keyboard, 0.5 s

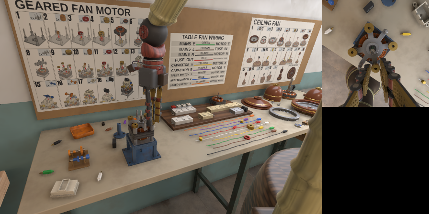R -20 288 552, 0 100 0, 45 0 89, 21. Camera 459, 2 41 91, 100 -4 0

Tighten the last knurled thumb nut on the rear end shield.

> r5 s1 q33 z3
